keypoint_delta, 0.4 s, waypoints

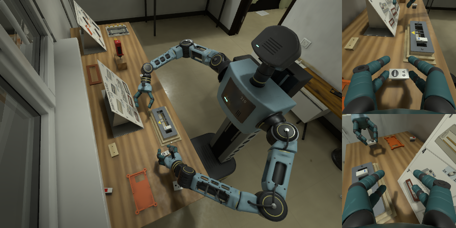R -98 784 606, -4 53 -85, -100 0 5, 58, tips 19 -37 131, 19 37 131, -19 37 131, -19 -37 131. L 39 821 336, -38 58 72, 88 0 47, 35, tips 19 26 131, 19 -26 131, -19 -29 132, -19 29 132. Base. Camera 933, 7 81 58, 100 -9 0

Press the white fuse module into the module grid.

R500500500495500501504500500t500500500i500500500r500500500 L523463607499498501499498502t500501499i500500500m500507499r500492499 B500500500
